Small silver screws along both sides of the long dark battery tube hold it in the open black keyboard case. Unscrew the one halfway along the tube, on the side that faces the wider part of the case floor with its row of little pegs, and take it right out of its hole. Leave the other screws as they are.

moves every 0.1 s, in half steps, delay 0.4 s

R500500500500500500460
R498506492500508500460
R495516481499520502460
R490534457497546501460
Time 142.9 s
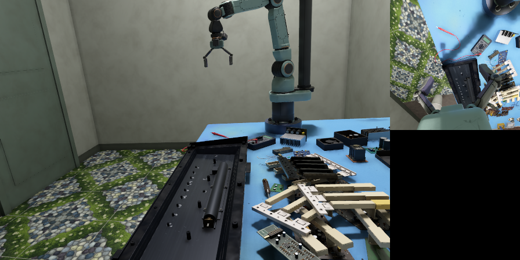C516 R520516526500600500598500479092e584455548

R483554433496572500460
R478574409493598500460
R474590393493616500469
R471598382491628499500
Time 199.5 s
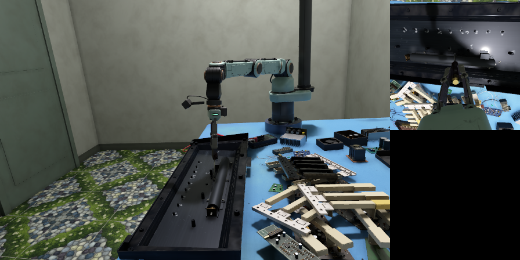C516 R505567436491599488491511599014e548519496

R500482500
R500480500
R500482500
hold
R500494500
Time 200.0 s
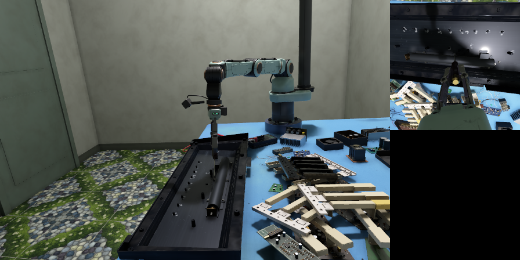C516 R505567436492599489491510599014e548519496

hold
hold
hold
hold
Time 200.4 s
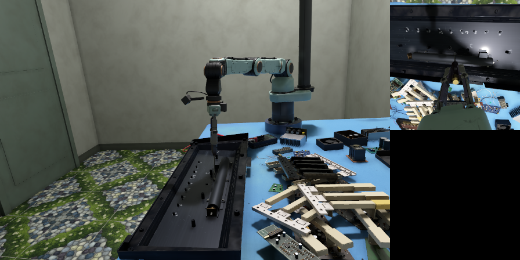C516 R505564436492599489491510599014e548518496

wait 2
R503496499498516499500
R507490500492536498500
R514480499487568495500
R521472500481594489500
R527466502474616485500
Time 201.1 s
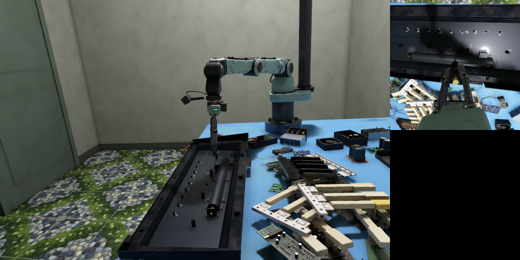C516 R505564436492599489491511599014e548518496

R530464501472626481500
R529464503473630480500
R530466501472628477500
R531466499471628474500
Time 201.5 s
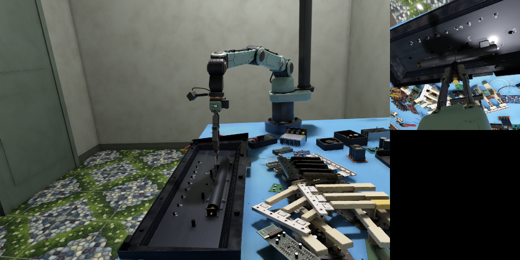C516 R508561436490598485529518594014e551508497

R533470496468628472500
R538478490465626468500
R545488482461624464500
R552496474459622458500
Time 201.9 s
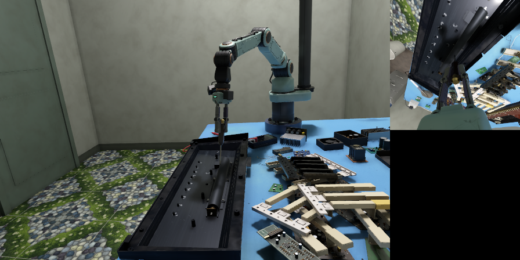C516 R513554436487596476589522540014e559490500

R556500470457620454500
R557502468457618450500
R557502468457618447500
R557502468457616443500
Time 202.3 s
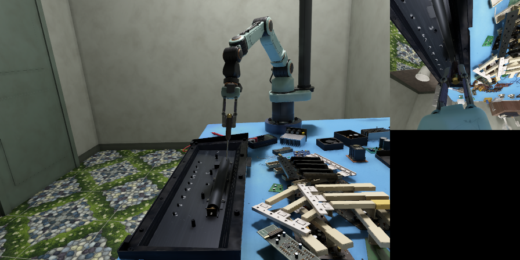C516 R519552434485593467597508477014e561484504

R557502468457614438500
R555506469455612435500
R551510467455610430500
R541524468455606426500
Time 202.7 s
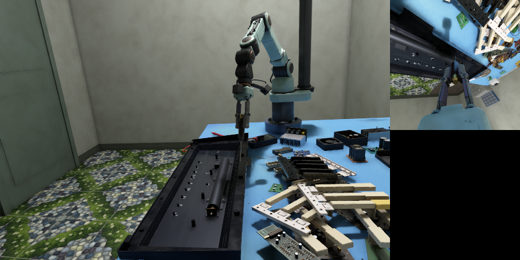C516 R528552429484588455560473425014e561480508

R527540469455602421500
R515556470457600415500
R505566471457596411500
R501572470459594407500
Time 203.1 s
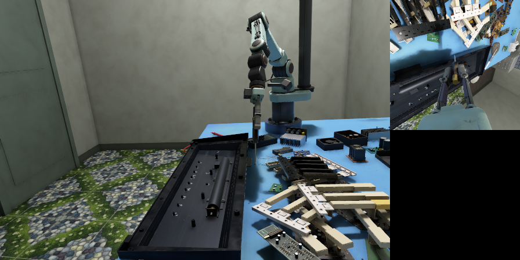C516 R537553424484581444492443419014e559480509

R498574471460590405500
R496574470464582410500
R495572472470568420500
R495568476479550440500
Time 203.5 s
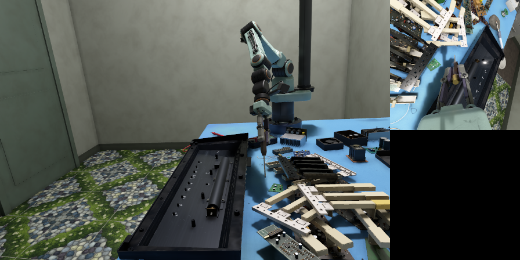C516 R539562419487574434428447456014e551487509

R496564486488532461500
R499560502494518478500
R501558514
R501558522
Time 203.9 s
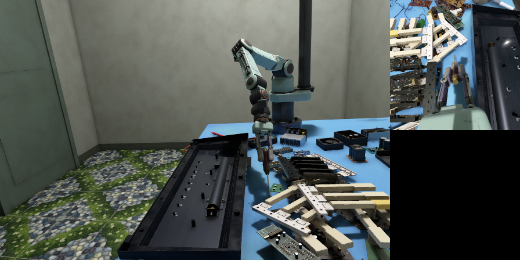C516 R539574414490566425401486502014e542502508

R503558523
R502554520
R503546515
R501532510
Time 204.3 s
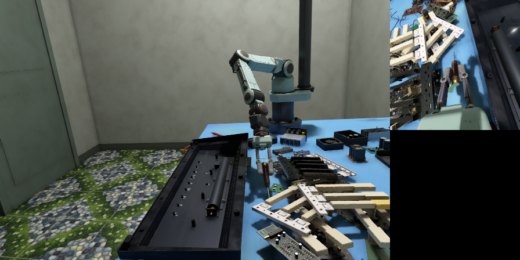C516 R538584414490564424401500513015e539512507

R501520505
hold
R499506502500500500510
R499504502503500499509
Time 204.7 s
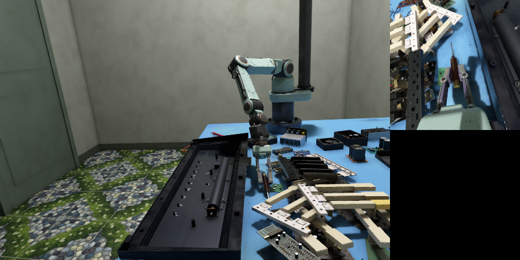C516 R539592417490564424401500513015e538517507

hold
hold
R501498498500500500500
hold
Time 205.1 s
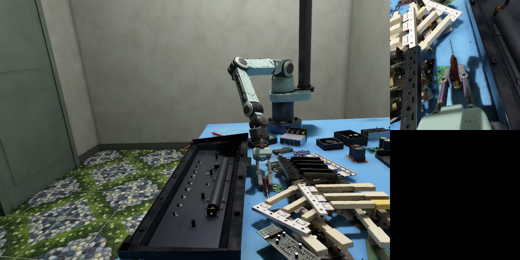C516 R539594417490563423401500513014e538518508

hold
R500500500
hold
hold
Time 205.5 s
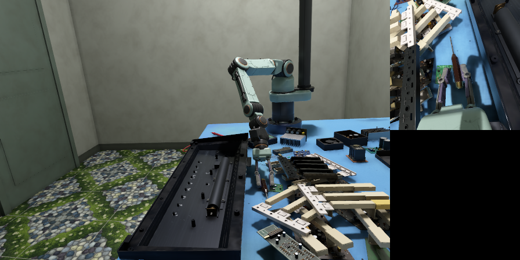C516 R539594418490564424401500513024e538518507

hold
hold
hold
R500488500502500501500
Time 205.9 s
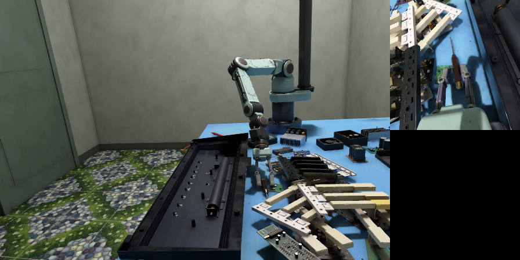C516 R539594417490564424401500513024e538518507

R499472502502498504500
R498444503510494510500
R493422508520486521486
R479410516536472534500
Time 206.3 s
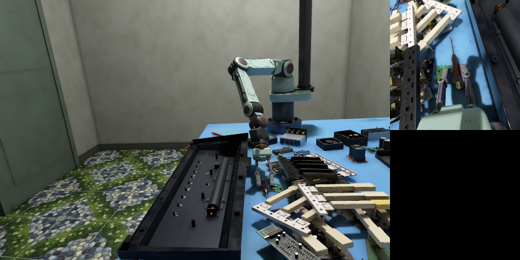C516 R539594417490564424401500513024e538518507

R459412523548458549500
R434428531560440560500
R414446538569426565500
R399470543572412563500
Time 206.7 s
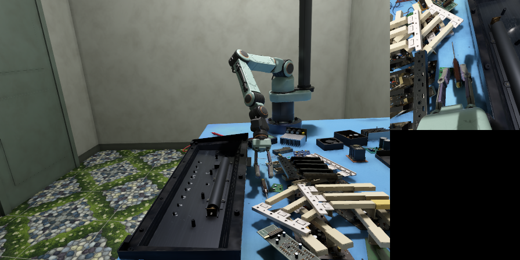C516 R538585418489569428401492508024e539511508

R391492546572402555500
R391522546570396543500
R396546544564398532500
R415562536554410519500
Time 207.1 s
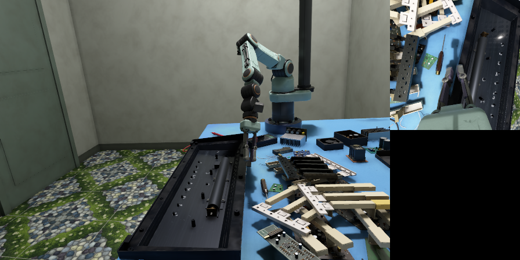C516 R528574423484585449412464468009e547498505

R433566528541426512500
R459556518527450506500
R480542511514472504500
R493524505506488501500
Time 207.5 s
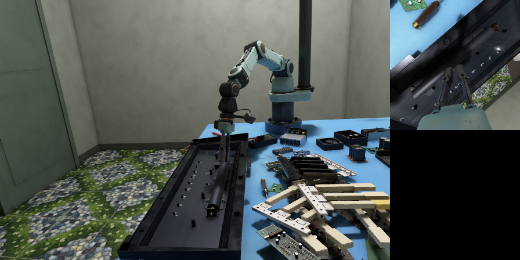C516 R510578430483595475454470416009e552505497

hold
R498504499
hold
hold
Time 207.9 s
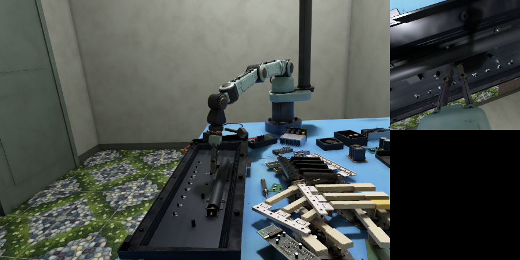C516 R503587433485598485480482404009e552524493

hold
hold
hold
hold
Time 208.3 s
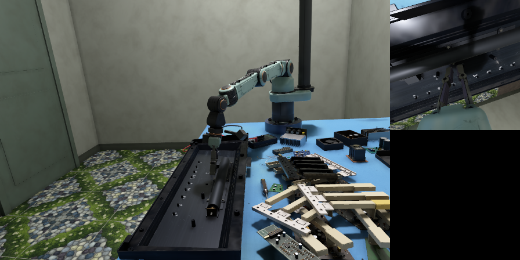C516 R503588433485598486481483403009e552528493

hold
R500508500
R498516499501500503500
R498522499
R498524499
R500520500
R500516500
hold
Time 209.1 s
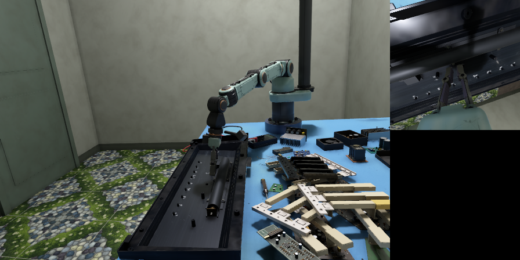C516 R503590433485598486481483403009e552530493

hold
hold
hold
R500502500500500500503
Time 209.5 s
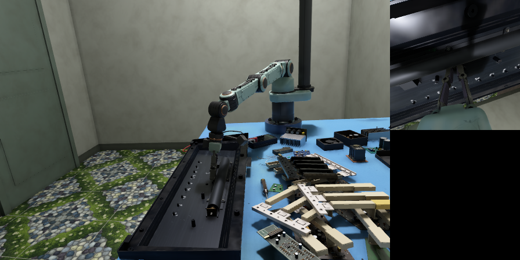C516 R503592433484598486482483403009e552534493

R500502500500500500503
R500502500500500500503
R500502500500500500497
hold
hold
